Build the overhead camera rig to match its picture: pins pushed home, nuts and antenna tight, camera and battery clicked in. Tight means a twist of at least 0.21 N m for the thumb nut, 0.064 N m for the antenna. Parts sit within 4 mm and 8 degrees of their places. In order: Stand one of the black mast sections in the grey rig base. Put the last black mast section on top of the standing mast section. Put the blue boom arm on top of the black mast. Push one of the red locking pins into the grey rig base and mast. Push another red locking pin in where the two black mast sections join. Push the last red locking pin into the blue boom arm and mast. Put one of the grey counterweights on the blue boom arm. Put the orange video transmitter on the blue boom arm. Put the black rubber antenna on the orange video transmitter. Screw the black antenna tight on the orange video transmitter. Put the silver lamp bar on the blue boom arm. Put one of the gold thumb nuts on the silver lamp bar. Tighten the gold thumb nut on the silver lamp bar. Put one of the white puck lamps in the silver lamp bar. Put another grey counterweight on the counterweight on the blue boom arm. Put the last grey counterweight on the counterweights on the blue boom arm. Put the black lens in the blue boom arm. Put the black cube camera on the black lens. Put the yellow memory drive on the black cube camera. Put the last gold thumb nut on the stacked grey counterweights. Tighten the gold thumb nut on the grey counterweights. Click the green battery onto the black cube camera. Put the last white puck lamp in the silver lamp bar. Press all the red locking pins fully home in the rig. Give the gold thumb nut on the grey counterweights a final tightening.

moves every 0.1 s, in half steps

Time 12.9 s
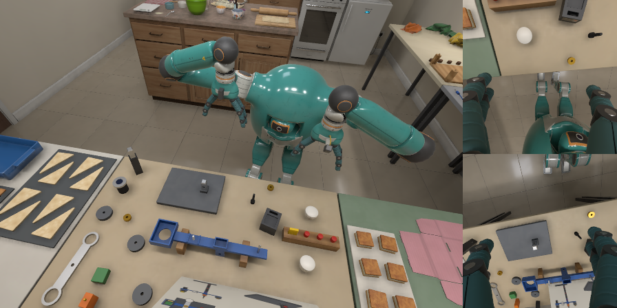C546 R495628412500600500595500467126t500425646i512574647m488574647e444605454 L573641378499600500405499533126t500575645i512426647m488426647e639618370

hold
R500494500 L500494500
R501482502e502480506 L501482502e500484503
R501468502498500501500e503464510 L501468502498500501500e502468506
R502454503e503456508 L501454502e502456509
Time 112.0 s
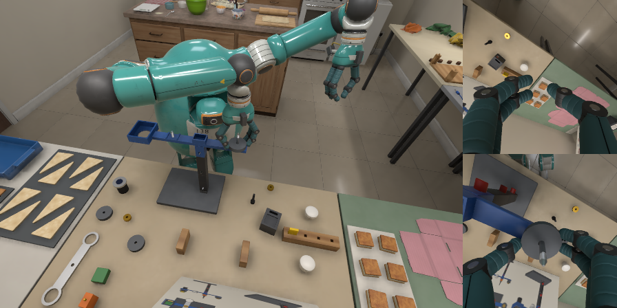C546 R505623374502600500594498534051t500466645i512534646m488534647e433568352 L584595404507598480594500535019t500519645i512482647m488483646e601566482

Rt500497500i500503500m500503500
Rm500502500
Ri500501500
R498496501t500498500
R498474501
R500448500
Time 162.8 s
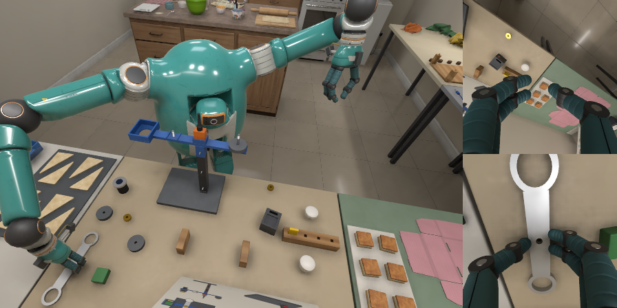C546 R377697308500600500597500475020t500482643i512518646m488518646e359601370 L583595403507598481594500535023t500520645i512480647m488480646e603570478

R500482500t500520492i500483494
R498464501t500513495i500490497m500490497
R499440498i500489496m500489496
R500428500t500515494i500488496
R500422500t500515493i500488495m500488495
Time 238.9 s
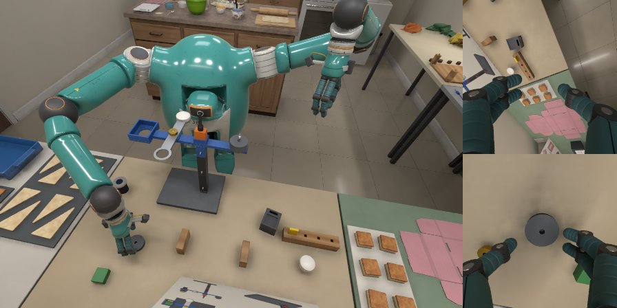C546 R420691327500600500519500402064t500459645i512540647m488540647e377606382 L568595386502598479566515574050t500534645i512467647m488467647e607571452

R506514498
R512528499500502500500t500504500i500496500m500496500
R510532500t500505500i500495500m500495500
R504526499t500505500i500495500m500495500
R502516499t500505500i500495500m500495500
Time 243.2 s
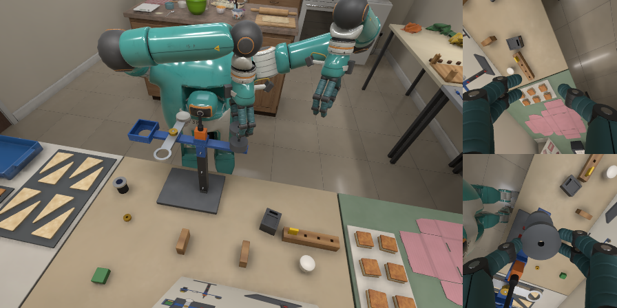C546 R506607374500600500532500405046t500469645i512532647m488532646e433561385 L568595386502598479566515574050t500534645i512467647m488467647e607571452

R508522507
R502518503e500500500
R498518501
R498520501
R498524501
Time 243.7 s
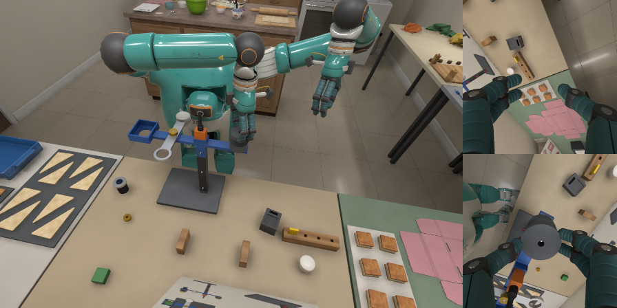C546 R506613375499600500532500405046t500469645i512532647m488532646e434563384 L568595386502598479566514574050t500534645i512467647m488467647e607571452

R498524501
R500518500
R498520501
R496520501
hold
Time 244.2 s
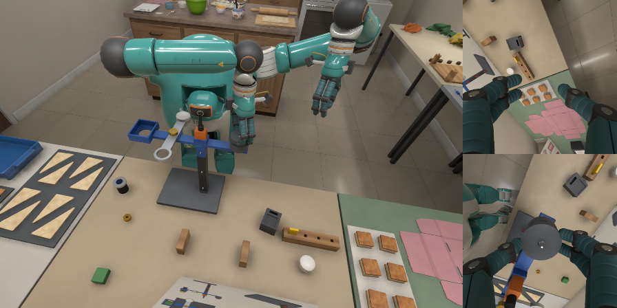C546 R506618375499600500532500405046t500469645i512532646m488532646e434565383 L568595386502598480566514574050t500534645i512467647m488467647e607571451

hold
hold
R500500500t500518495i500484497m500485497
Rt500506499i500494499m500495499
R500498500t500499500i500501500m500501500
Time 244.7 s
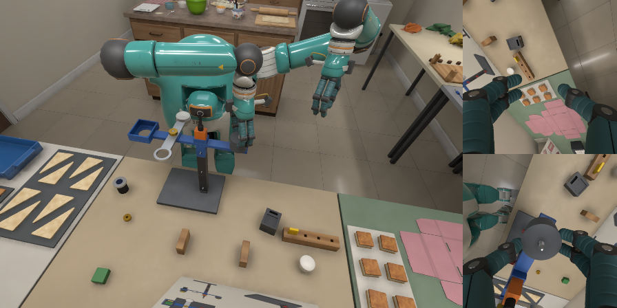C546 R506618375499600500532500405048t500468645i512533646m488532646e434565383 L568595386502598479566515574050t500534645i512467647m488467647e607571452

Rt500498500i500502500m500502500
Rt500497500i500503500m500503500
R500498500t500497500i500503500m500503500
Ri500503500m500503500
Ri500502500m500501500
Rt500498500i500499500m500501500
R500496500t500497500i500499500m500501500
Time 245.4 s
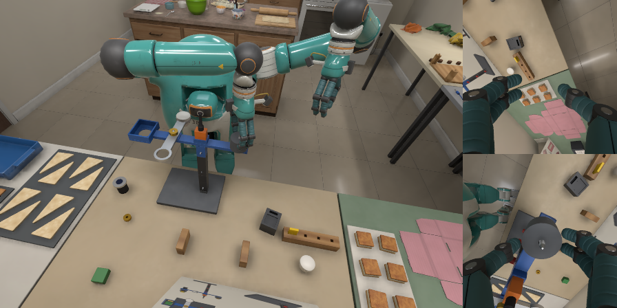C546 R506617375499600500532500405056t500464645i512538646m488537646e434565383 L568595386502598479566514574050t500534645i512467647m488467647e607571452

R499474498i500499500
R491454492500502500500i500501500
R467466472500506500500
R442496449500510500500
R421526431500512500500e431516481
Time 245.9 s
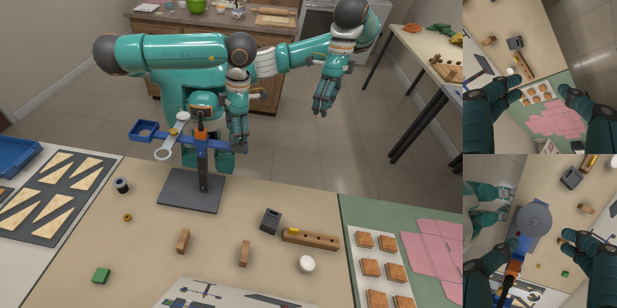C546 R500611370499600500528500404059t500462645i512538646m488537646e428563383 L568595386502598479566515574050t500534645i512467647m488467647e607571452

R411540424500512500500e424522482
R410546423500514500500e424528485
R410548423500514500500e429532488
R410548423500514500500e434532492
R408548424499514498500
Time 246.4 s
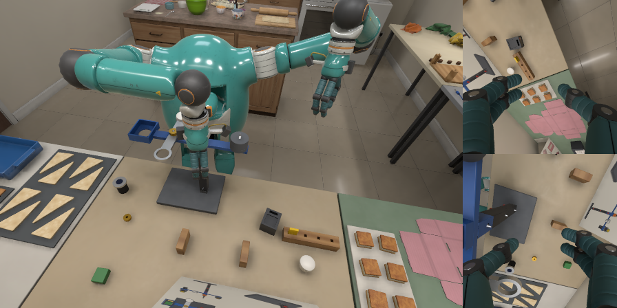C546 R476623349499600500516500401059t500462645i512538646m488537646e409571379 L568595386502598479566515574050t500534645i512467647m488467647e607571452

R405550429498516501500
R402552438498516501500
R398556456500516500500
R390560477500518500500e419526518
R391562504499518498500e409518528
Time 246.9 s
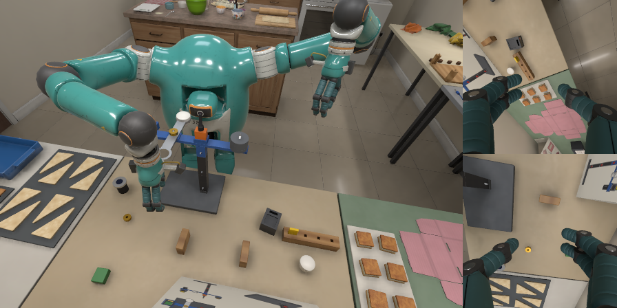C546 R449638335499600500501500400059t500462645i512538646m488537646e390580380 L568595386502598479566515574050t500534645i512467647m488467647e607571452

R396560530499518498500
R402558556500516500500
R408550571500516500500
R414550582500516500500
R419550588502514499500
